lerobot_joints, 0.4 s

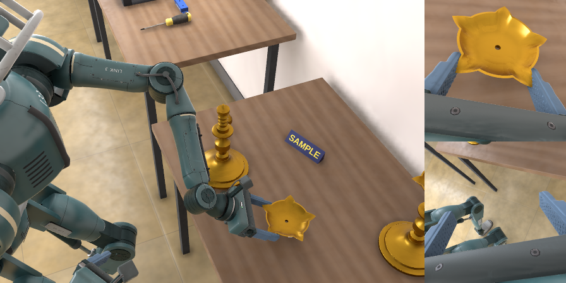R joints 3 68 26 125 -64 87 -16, 346 -271 277, 23 70 -67, 84 -49 -23, 110. L joints 84 3 -116 75 -152 69 108, 626 3 60, 83 12 -55, 13 -99 -1, 85. Torso joints 319. Base. Camera 507 -647 1032, -3 69 -73, 100 4 0
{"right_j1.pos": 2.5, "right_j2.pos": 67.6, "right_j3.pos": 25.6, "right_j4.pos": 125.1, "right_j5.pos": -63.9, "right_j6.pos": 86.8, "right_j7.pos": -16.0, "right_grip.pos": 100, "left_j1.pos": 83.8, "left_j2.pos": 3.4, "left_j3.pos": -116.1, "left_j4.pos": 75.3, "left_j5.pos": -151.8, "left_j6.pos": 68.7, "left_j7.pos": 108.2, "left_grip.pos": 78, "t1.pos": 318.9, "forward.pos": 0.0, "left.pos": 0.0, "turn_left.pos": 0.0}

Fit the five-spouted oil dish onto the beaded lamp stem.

{"right_j1.pos": 2.6, "right_j2.pos": 67.6, "right_j3.pos": 25.6, "right_j4.pos": 125.1, "right_j5.pos": -63.9, "right_j6.pos": 86.9, "right_j7.pos": -15.9, "right_grip.pos": 100, "left_j1.pos": 100.0, "left_j2.pos": 20.7, "left_j3.pos": -114.2, "left_j4.pos": 96.5, "left_j5.pos": -142.9, "left_j6.pos": 53.8, "left_j7.pos": 90.2, "left_grip.pos": 69, "t1.pos": 318.7, "forward.pos": 0.2, "left.pos": 0.0, "turn_left.pos": 0.0}
